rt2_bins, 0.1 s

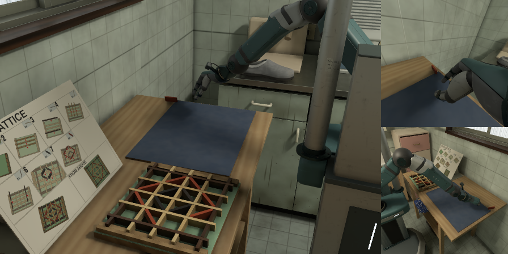R 323 647 84, -24 50 -83, 86 51 6, 15, tips 15 26 124, 15 67 126, 6 43 74. Base. Camera -1014 160 662, 83 32 -45, 36 -93 1

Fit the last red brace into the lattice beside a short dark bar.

0 133 138 128 128 128 128 215 128 128 128 128 128 128 128 128 128 128 128 128
